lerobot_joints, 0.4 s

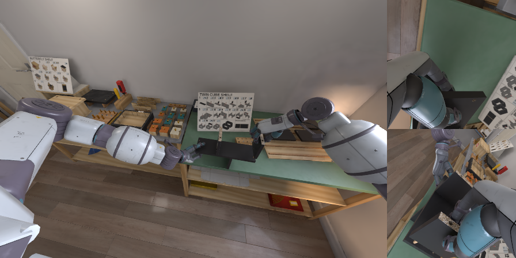R joints 46 53 -31 110 88 -77 -53, 601 -245 258, 17 0 -98, 5 100 0, 10, tips 22 41 153, 30 71 154, 6 72 154. L joints 87 46 -122 116 -10 -33 -88, 614 43 120, 74 -68 0, 1 0 100, 10, tips 22 -38 154, 29 -68 153, 6 -69 153. Torso joints 553. Base. Camera 130 14 755, 70 12 -71, 17 -99 0
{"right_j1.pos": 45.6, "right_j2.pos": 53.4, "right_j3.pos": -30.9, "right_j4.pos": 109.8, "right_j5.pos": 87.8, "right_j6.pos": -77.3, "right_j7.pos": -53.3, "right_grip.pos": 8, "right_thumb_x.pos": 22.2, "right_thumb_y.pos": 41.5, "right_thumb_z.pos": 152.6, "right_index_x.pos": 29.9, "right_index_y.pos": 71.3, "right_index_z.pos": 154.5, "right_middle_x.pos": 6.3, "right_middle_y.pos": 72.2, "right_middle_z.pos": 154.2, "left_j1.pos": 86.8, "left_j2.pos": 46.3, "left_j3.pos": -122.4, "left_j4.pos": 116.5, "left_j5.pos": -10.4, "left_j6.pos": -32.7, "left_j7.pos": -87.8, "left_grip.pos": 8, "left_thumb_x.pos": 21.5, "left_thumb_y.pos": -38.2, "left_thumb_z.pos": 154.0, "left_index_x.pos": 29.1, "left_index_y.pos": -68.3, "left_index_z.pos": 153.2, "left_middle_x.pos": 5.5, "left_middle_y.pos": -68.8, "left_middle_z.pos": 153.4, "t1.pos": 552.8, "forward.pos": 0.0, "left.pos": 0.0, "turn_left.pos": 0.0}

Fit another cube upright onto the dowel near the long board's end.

{"right_j1.pos": 45.4, "right_j2.pos": 53.7, "right_j3.pos": -31.9, "right_j4.pos": 109.5, "right_j5.pos": 87.7, "right_j6.pos": -76.2, "right_j7.pos": -53.8, "right_grip.pos": 0, "right_thumb_x.pos": 24.6, "right_thumb_y.pos": 57.6, "right_thumb_z.pos": 147.6, "right_index_x.pos": 29.8, "right_index_y.pos": 59.4, "right_index_z.pos": 150.2, "right_middle_x.pos": 6.5, "right_middle_y.pos": 66.7, "right_middle_z.pos": 151.9, "left_j1.pos": 86.9, "left_j2.pos": 46.3, "left_j3.pos": -122.4, "left_j4.pos": 116.4, "left_j5.pos": -10.4, "left_j6.pos": -32.6, "left_j7.pos": -87.8, "left_grip.pos": 0, "left_thumb_x.pos": 22.6, "left_thumb_y.pos": -53.0, "left_thumb_z.pos": 150.1, "left_index_x.pos": 29.6, "left_index_y.pos": -58.8, "left_index_z.pos": 148.9, "left_middle_x.pos": 6.3, "left_middle_y.pos": -63.1, "left_middle_z.pos": 150.3, "t1.pos": 552.8, "forward.pos": 0.0, "left.pos": -0.1, "turn_left.pos": 0.0}
